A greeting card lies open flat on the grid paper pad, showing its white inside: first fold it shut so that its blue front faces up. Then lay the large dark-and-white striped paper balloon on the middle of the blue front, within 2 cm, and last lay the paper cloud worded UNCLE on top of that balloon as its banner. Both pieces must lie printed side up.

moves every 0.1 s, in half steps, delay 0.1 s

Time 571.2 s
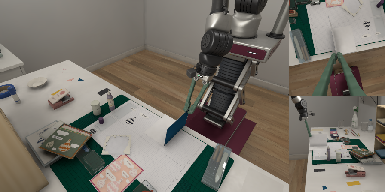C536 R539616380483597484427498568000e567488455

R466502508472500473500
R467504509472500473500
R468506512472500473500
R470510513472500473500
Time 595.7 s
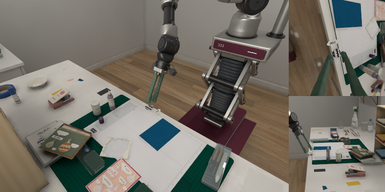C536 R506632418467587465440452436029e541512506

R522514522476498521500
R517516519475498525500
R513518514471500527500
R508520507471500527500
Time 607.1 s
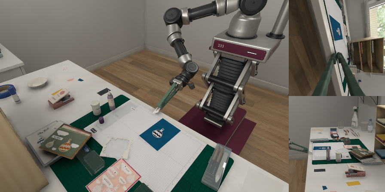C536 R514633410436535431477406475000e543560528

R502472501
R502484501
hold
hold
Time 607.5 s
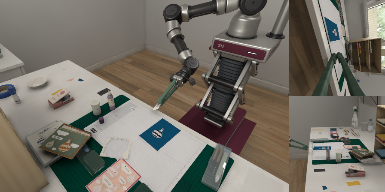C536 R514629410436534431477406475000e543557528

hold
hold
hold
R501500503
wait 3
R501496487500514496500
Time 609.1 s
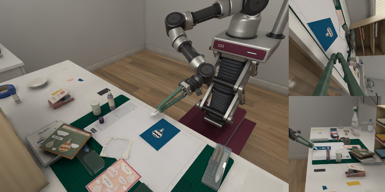C536 R513629396417545466456411488000e543562492

R499496469503534490500e525506395
R500496468503534490500e529496392
R501494466500534491500e535498393
R502496469500534491500e540500396
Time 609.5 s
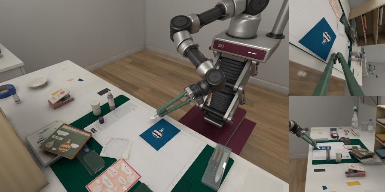C536 R513628389415552489448415499000e548561473

R501494470503534490500e546492395
R502494469503534490500e555498395
R503496467500534491500
R504498472500534491500
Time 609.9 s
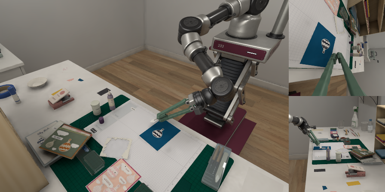C536 R512628381420558515443419513000e557559454

R504502477500532491500
R506506478501520494500
R504510477
R503510483500500500500
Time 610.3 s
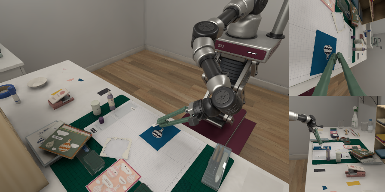C536 R513629376427562529442421521000e569561440

R503508490
hold
hold
hold
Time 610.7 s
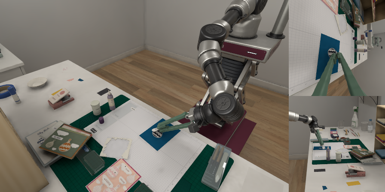C536 R513631373426561529442421521000e571561438

hold
R504498505498500499510
hold
R506496506500500500507
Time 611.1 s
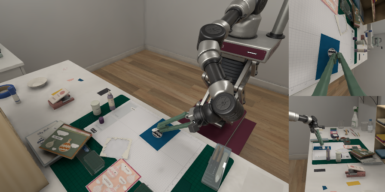C536 R513631373427562528442421522011e571561438

R513496501
R523498497
R531498494
R536496493500500500513
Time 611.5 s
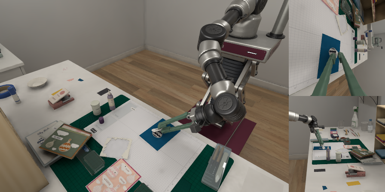C536 R515631372427562528442421522007e572561437

R543488492
R550476494500500500536
R549460498
R545446505498502499537e510472483
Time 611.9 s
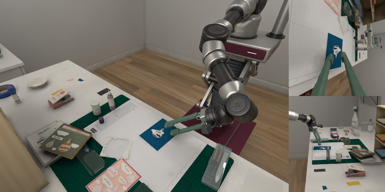C536 R524628370426561528442421521046e572559436

R538442510e505460482
R534448510500500500523e508458482
R529454510e512462479
R523462508501502498511e516470479
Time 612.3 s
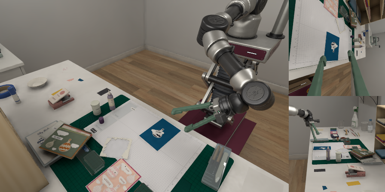C536 R533616371426561527443421522087e569548436

R518472508e518478480
R515478506e520488477
R510486503
hold
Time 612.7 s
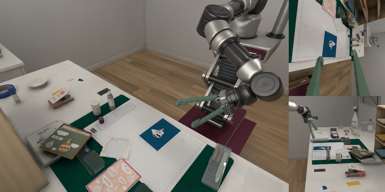C536 R535611372426562528442421522096e569542435

hold
hold
hold
hold
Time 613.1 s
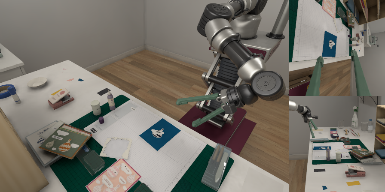C536 R535611372426562528442421522096e569542435

hold
hold
hold
hold
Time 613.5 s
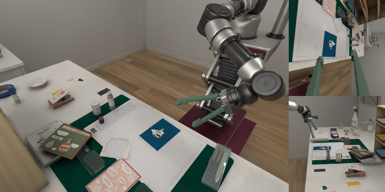C536 R535611372426562528442421522096e569542435

hold
hold
hold
hold
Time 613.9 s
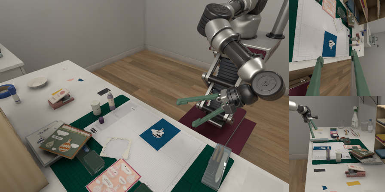C536 R535611372426562528442421522096e569542435

done
